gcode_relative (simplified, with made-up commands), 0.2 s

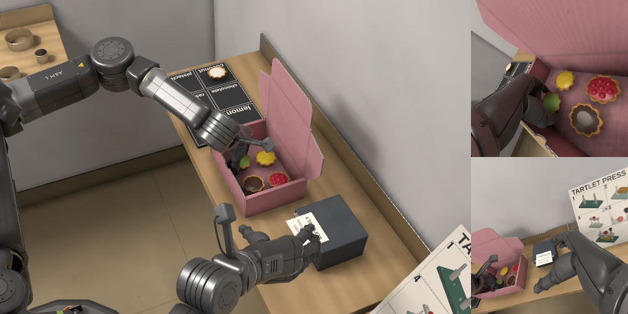R 532 -271 211, 34 74 -57, 91 -42 0, 96, tips 15 -12 123, 21 106 124, 4 106 125, -13 107 122, -28 104 102. L 607 62 22, 0 0 -100, -66 -75 0, 29, tips 15 -16 125, 15 -75 126, 6 -45 67, -10 -42 59, -21 -41 54. Base. Camera 252 -736 985, 27 62 -74, 92 -39 1

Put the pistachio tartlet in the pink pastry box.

T2 G91 G1 X-0.2 Y0.0 Z-1.4 A0.0 B0.0 C0.0 S30.8
T2 M100 (thumb) 0.2 2.2 0.1
T2 M100 (index) -0.1 -1.7 0.2
